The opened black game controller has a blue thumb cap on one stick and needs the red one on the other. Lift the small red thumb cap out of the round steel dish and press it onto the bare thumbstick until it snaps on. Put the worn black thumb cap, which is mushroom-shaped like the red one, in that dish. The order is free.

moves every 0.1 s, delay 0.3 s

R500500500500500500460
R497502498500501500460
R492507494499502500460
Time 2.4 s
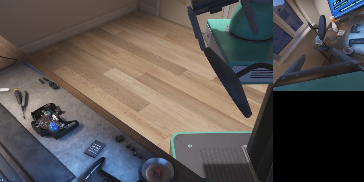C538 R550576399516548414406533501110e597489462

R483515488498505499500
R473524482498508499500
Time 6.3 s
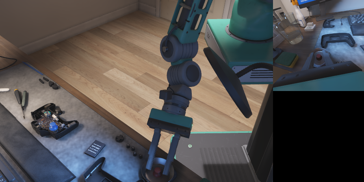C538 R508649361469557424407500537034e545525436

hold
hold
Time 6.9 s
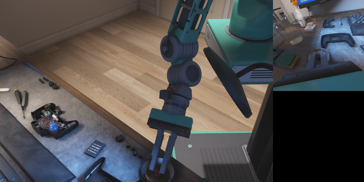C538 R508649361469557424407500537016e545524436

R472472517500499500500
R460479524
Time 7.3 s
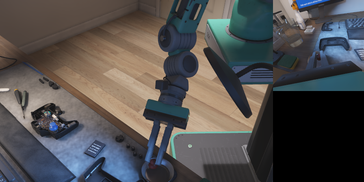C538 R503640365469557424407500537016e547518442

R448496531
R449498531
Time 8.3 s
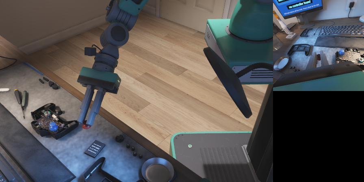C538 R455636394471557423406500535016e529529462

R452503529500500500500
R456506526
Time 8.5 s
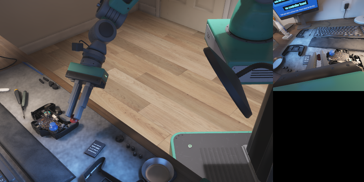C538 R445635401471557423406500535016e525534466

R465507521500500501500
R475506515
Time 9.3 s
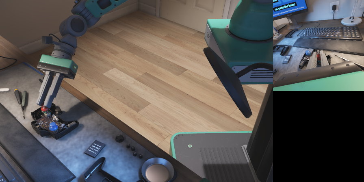C538 R425638413471557423406500535016e516553473

R502508499
R500508500
R500506500
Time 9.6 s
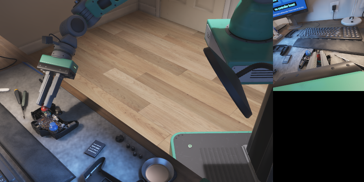C538 R425639413471557423406500535016e516553473

R500505500
R501504497
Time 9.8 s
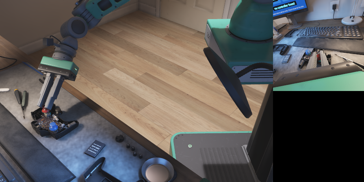C538 R426640413471557423406500535016e516554473

R501504494
R501504491
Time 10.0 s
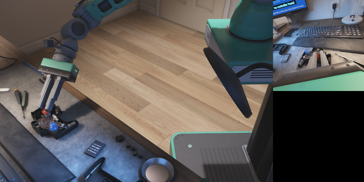C538 R425641413471557423406500535016e516555473

R501505492
hold
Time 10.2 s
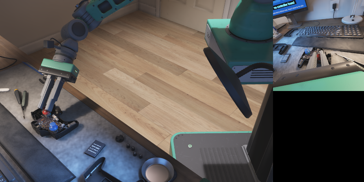C538 R425642413471557423406500535016e516555472

hold
R501502502
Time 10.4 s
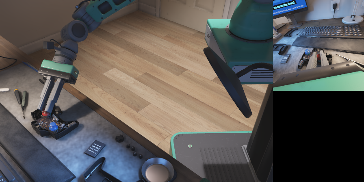C538 R426642411471557423406500535016e516555472

R501502504
R500503506
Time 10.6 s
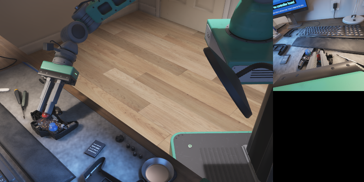C538 R426642411471557423406499535016e516555471

R500504505
R501504503
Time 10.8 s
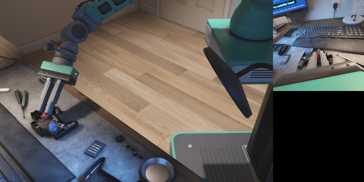C538 R426642411471557423406500535016e516555472

hold
hold
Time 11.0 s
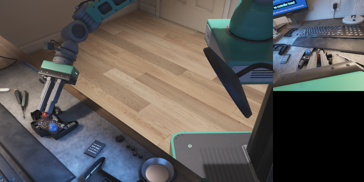C538 R426642412471557423406500535016e516556472

R501503501501500499500
R501504501
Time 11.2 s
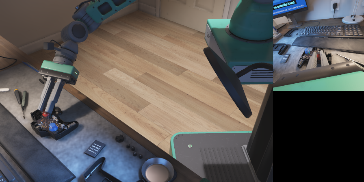C538 R426642412471556423406500535016e516556472

R501507501
R502510501
R502513501
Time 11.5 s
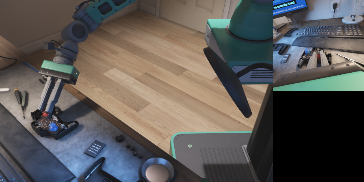C538 R426642412471557423406500535016e516556472

R503516501
R503519501
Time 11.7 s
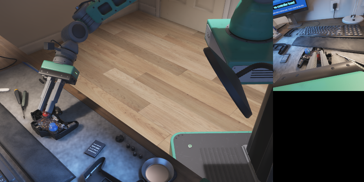C538 R426642412471556422406499535016e516557473

R503520500
hold
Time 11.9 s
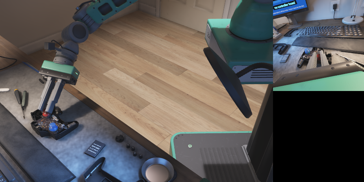C538 R426643412471555422406499534016e516557473

R503517500
R502512501
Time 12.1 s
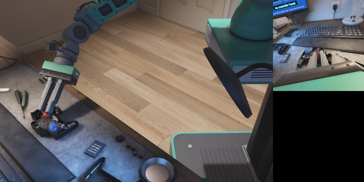C538 R426643412470555422406498534016e516558473

R501507501
R501503501
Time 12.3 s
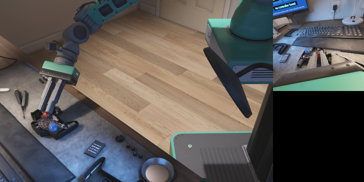C538 R426643412470554422406498534016e516558473

R500499501
R500496501
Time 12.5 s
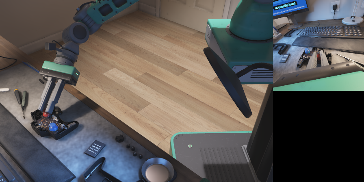C538 R426643412471555422406499534016e516557473

R500496501
R500496500
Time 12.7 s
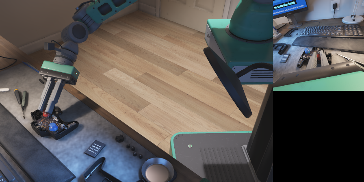C538 R426643412471557423406500535016e516556473

hold
hold
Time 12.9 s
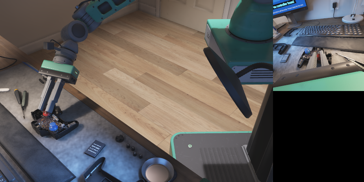C538 R425642413471557423406500535016e516555472

hold
hold
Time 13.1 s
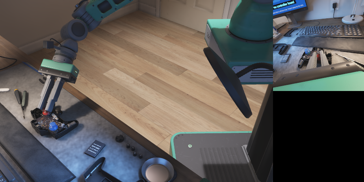C538 R426642413471557423406500535016e516555472

R498500500
R496501501
R495503502
R496503502500500500510
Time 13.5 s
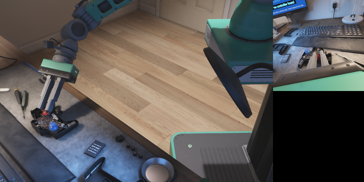C538 R425642412472557423406500535016e516555472

R498503501500500500509
hold
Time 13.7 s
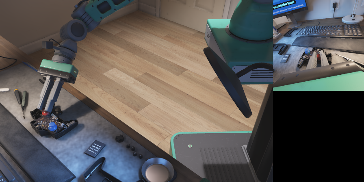C538 R424642413472557423406500535016e516556473

Re503503499
hold
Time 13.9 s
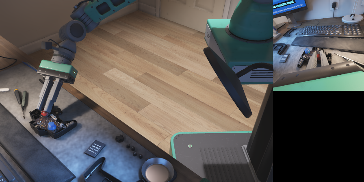C538 R424643413472557423406500535016e515558473

hold
R501500501
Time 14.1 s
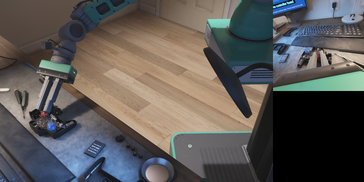C538 R424643413472557423406500535024e515558473

R502498505
R505497511
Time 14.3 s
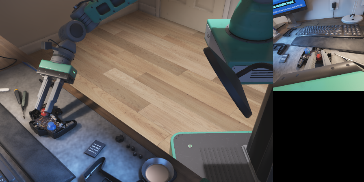C538 R424643413472557423406500535025e516558473

R510497518499501500500
R515499524498503501500
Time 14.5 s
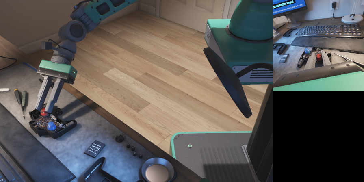C538 R424643413472557423406500535025e516558473

R518505524497505501500
R518511520497506501500
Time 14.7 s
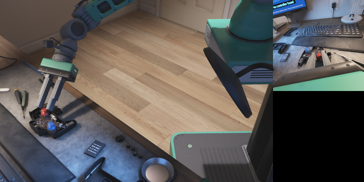C538 R426642416471557423406500535025e516556475

R512518509497505501500
R503520500
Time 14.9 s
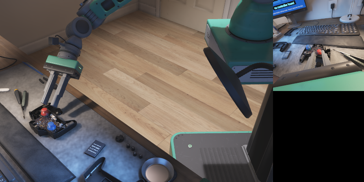C538 R429642421468555423408500538025e518552477

R498518494499502500500
R497511493500501500500
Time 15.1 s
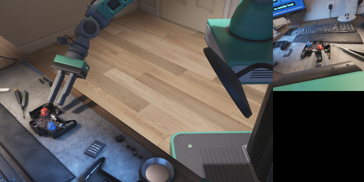C538 R432645424465554423409500541025e520552479

R498505496
hold
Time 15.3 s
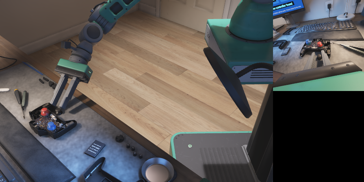C538 R432649423464553423409500542025e519555478

hold
hold
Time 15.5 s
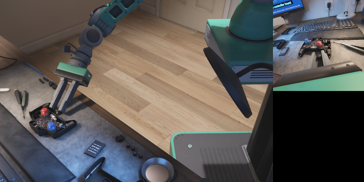C538 R431650422464553423410500543025e519556478

hold
R501499500500500500475
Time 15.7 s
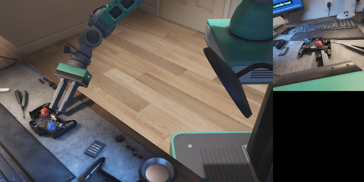C538 R431650422464553423410500543025e519556478

hold
hold
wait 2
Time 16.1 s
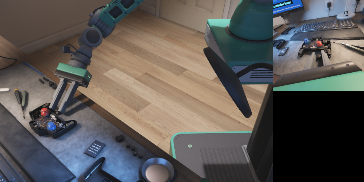C538 R431650422464553423410500543025e519555478

hold
R500499501
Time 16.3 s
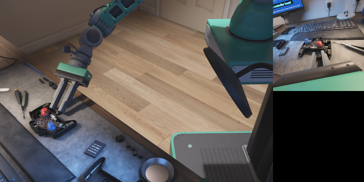C538 R431650422464553423410500543017e519555478

R501493503
R504485506
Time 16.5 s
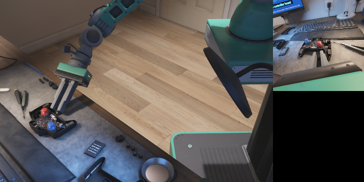C538 R431650422464553423410500543015e519555478

R510473507
R519467504500499500500
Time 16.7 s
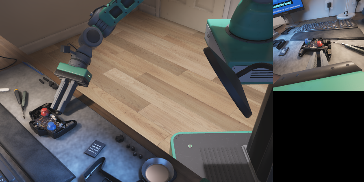C538 R431650422464553423410500543015e519555478

R531472490500497500500e516464495
R542484474500495499500
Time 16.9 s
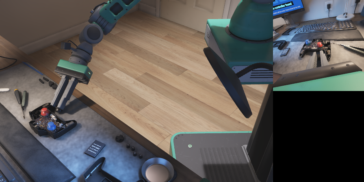C538 R433645424463553423410500543015e520550479

R548495462500493499500
R548499459500492500500
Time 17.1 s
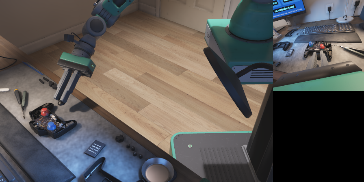C538 R438639423464553423409499542015e523542478

R548501458500492500500
R548501458500492500500
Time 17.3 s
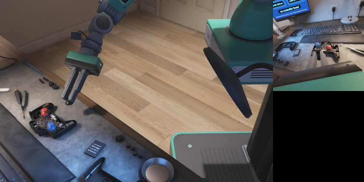C538 R447637416467553422408500539015e526537475

R548501458500491500500
R548502459500490500500
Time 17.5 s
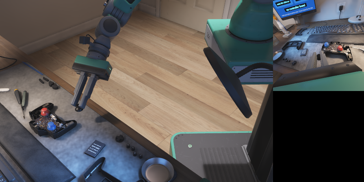C538 R456638408471553420406500534015e528534472

R548502459499490499500
R548501459499491499500
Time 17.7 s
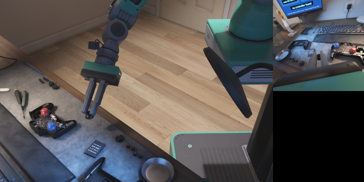C538 R465638400475553419404499529015e530531468

R548501459500491500500
R548501459500492500500
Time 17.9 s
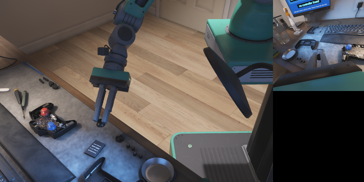C538 R474638392481553418403500523015e531530464

R548503460500492500500
R548505460500493500500
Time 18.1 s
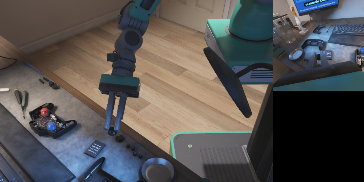C538 R483638384485553417401500517015e533528459

R544509464500494500500
R539511469500495500500
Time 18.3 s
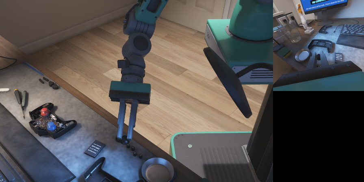C538 R492639376490553416401500512015e535527455

R529511478499496499500
R518508486
